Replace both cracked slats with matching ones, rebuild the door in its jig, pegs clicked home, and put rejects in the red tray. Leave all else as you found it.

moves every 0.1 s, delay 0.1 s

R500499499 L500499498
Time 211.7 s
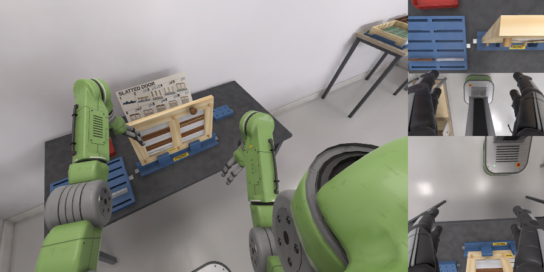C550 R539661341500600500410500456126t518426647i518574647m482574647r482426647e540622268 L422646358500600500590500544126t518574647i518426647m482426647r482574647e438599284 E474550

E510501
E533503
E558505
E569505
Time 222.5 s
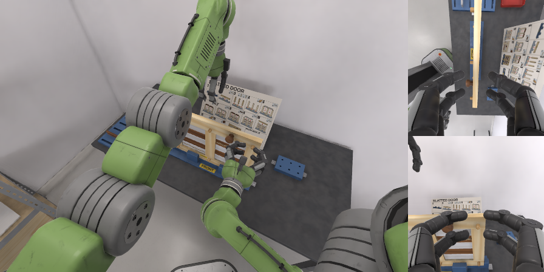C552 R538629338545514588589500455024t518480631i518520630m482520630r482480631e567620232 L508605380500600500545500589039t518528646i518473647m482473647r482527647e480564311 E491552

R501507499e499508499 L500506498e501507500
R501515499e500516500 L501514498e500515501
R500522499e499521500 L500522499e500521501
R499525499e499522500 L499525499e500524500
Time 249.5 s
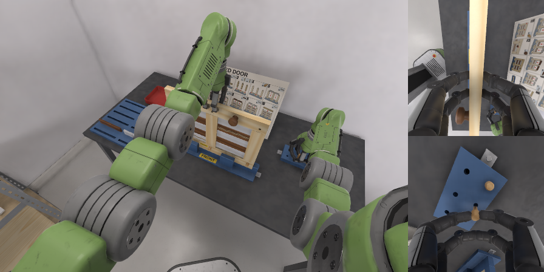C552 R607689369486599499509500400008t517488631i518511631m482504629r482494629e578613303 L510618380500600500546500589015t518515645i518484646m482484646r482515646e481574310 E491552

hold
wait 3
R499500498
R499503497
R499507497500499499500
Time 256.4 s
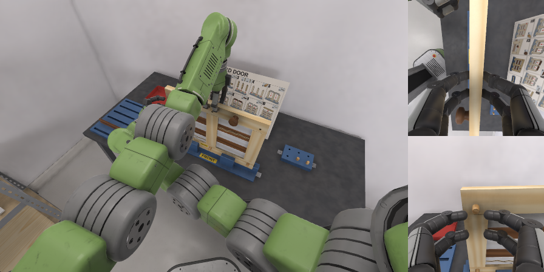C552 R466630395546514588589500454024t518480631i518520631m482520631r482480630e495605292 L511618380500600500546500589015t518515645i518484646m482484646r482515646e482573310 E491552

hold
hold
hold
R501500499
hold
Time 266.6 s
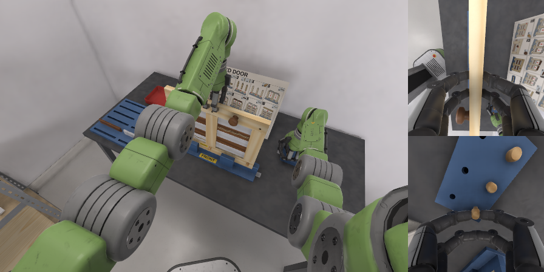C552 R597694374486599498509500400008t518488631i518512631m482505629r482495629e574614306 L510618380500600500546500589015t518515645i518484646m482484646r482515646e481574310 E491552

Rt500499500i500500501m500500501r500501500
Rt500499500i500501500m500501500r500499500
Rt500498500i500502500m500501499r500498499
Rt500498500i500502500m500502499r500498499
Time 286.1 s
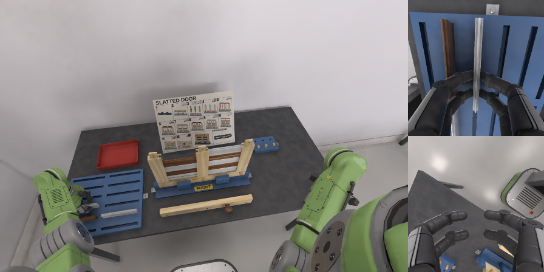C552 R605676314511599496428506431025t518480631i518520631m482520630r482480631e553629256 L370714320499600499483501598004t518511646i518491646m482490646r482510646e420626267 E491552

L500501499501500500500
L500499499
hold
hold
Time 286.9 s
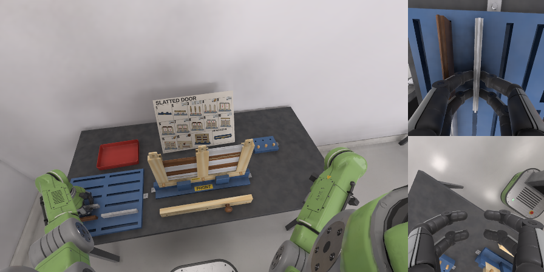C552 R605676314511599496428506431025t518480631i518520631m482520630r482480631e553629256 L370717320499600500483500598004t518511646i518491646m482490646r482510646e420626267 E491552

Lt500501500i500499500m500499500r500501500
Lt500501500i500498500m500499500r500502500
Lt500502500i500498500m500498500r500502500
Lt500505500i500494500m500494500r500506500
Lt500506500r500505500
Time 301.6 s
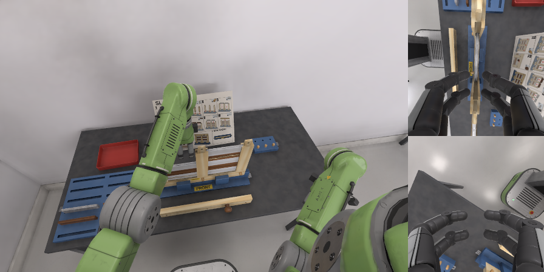C552 R605677314511599496428506431025t518480631i518520631m482520630r482480631e552629255 L483652351498600498483501598020t518518647i518482647m482482647r482518647e463605279 E491552

L497543499
L498535499
L499527499
L499520498
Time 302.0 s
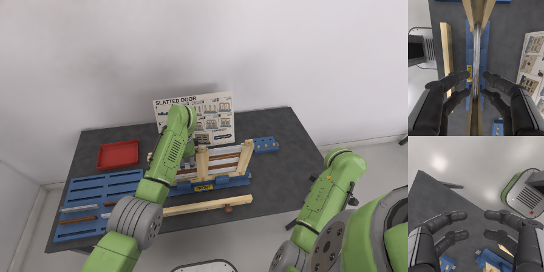C552 R605677314511599496428506431025t518480631i518520631m482520630r482480631e553629255 L483671351499600499483501598020t518518647i518482647m482482647r482518647e463615278 E491552

L498511498
hold
hold
hold
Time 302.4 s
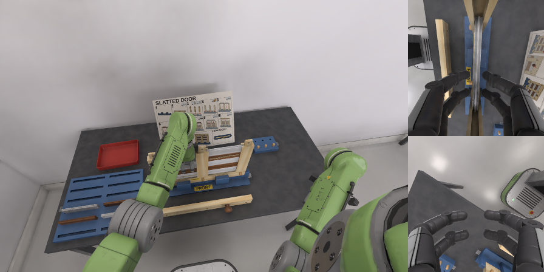C552 R605677314511599496428506431025t518480631i518520631m482520630r482480631e552629255 L483676351499600499483501598020t518518647i518482647m482482647r482518647e462618277 E491552

hold
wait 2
L498499499
hold
hold
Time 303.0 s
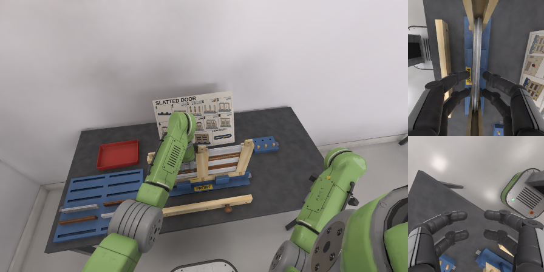C552 R605677314511599496428506431025t518480631i518520631m482520630r482480631e552629256 L483676351499600499483501598020t518518647i518482647m482482647r482518647e462618277 E491552

hold
Lt500495500i500505500m500505500r500495500
hold
Lt500495500i500505500m500505500r500495500
Lt500495500i500505500m500506500r500495500
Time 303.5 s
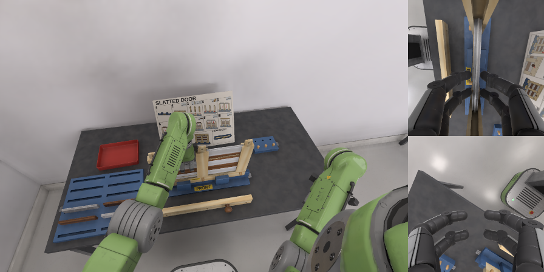C552 R605677314511599496428506431025t518480631i518520631m482520630r482480631e552629256 L483676351499600499483501598012t518513647i518485647m482486647r482514647e462618277 E491552

Lt500495500i500505500m500505500r500495500
Lt500499500i500505500m500503500r500495500
Lt500496498i500505498m500506497r500495498
Lt500490495i500513493m500515493r500487493
Lt500484492i500521489m500522488r500479488
Lt500483492i500522489m500524488r500477488
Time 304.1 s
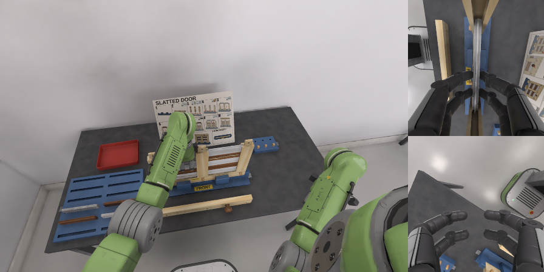C552 R605677314511599496428506431025t518480631i518520631m482520630r482480631e552629256 L483676351499600499483501598005t518511647i518489647m482489647r482511647e462618277 E491552

Lt500484492m500523488r500478489
hold
L499495499
L499486499
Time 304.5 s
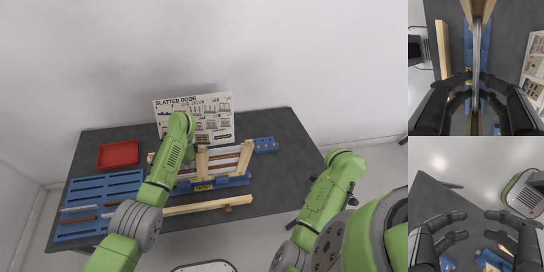C552 R605677314511599496428506431025t518480631i518520631m482520630r482480631e552629256 L483676351499600499483501599004t518510646i518489646m482490646r482510646e462618277 E491552

L500474499
L500463498
L499456498
L499454499
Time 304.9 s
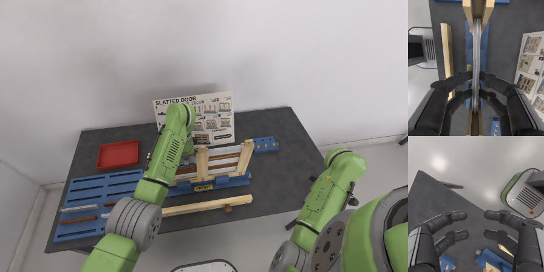C552 R605677314511599496428506431025t518480631i518520631m482520630r482480631e552629255 L483664351499600500483500598004t518510646i518489646m482490646r482510646e462614277 E491552

L499453499
L499454499
L496456498
L488460497
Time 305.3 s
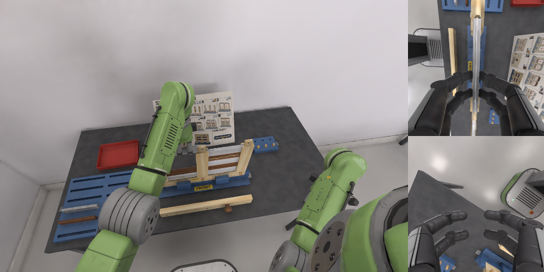C552 R605677314511599496428506431025t518480631i518520631m482520630r482480631e552629256 L482645351499600500483500598004t518510646i518489646m482490646r482510646e463604279 E491552

L474470496
L457485494
L446496491
L443500491500500499500
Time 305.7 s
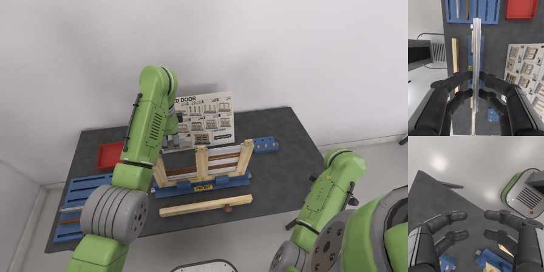C552 R605677314511599496428506431025t518480631i518520631m482520630r482480631e552629255 L469635349499600500483500598004t518510646i518489646m482490646r482510646e458596277 E491552

L443500491e479504492
L444499491
L444500491500501501500
L444503491
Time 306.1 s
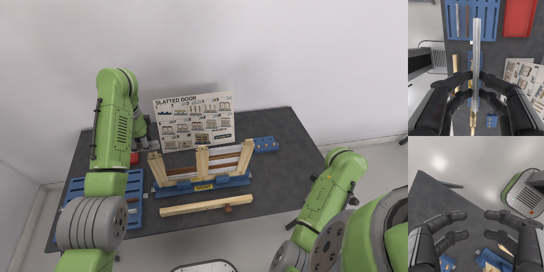C552 R605676314511599496428506431025t518480631i518520631m482520630r482480631e553629256 L446634346501600500483500599004t518510646i518489646m482490646r482510646e450596273 E491552

L447512491
L452523492
L461536493
L473545494
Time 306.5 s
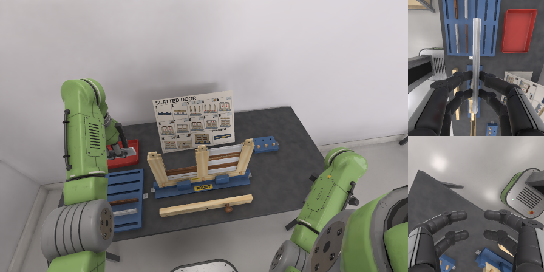C552 R605676314511599496428506431025t518480631i518520631m482520630r482480631e553629256 L424641343501600500484500599004t518510646i518489646m482490646r482510646e442599271 E491552

L483551495
L488554496
L490555496
L490555496
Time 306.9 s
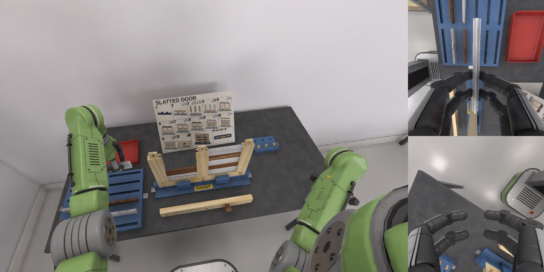C552 R605676314511599496428506431025t518480631i518520631m482520630r482480631e553629256 L417663341501600499484501599004t518510646i518489646m482490646r482510646e440611269 E491552

L490555496
L490555496501500501500
L491554496
L492552497
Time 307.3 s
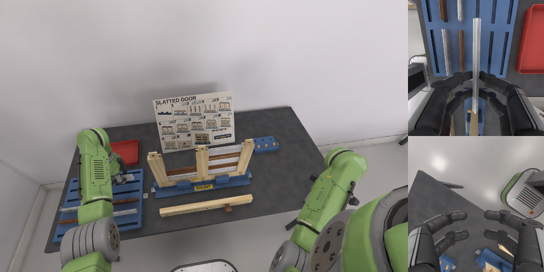C552 R605676314511599496428506431025t518480631i518520631m482520630r482480631e553629256 L412687340500600499484501599004t518510646i518489646m482490646r482510646e439621268 E491552

L494548498
L497541498
L499533499
L500525500
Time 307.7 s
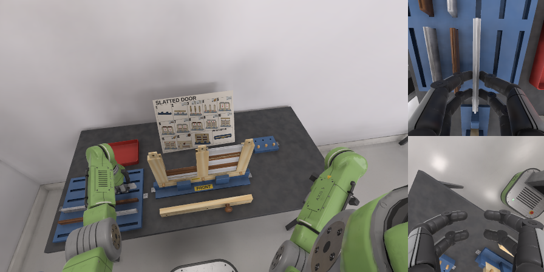C552 R605676314511599496428506431025t518480631i518520631m482520630r482480631e553629256 L410706339500600499484501599004t518510646i518489646m482490646r482510646e437627269 E491552

L501516499
hold
hold
L500499500
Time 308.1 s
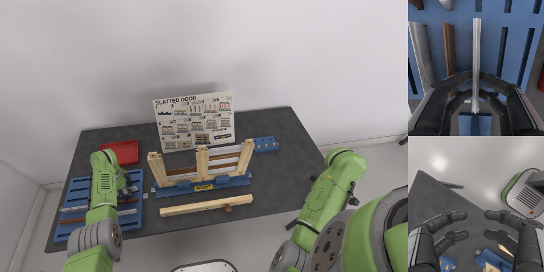C552 R605676314511599496428506431025t518480631i518520631m482520630r482480631e553629256 L410712339500600500484500599004t518510646i518489646m482490646r482510646e437629269 E491552

hold
L501501500
L501502501500501501500i500522488m500522489
L500505500
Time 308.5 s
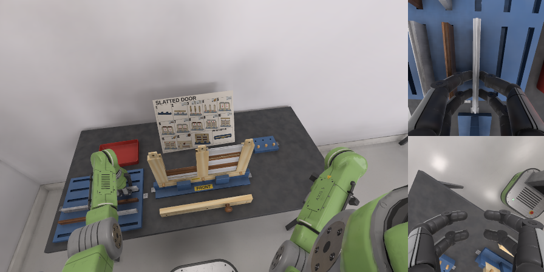C552 R605676314511599496428506431025t518480631i518520631m482520630r482480631e553629256 L410712339500600500484500599004t518510646i518489646m482490646r482510646e437629270 E491552

L500507500
L500507499
L500503499
hold
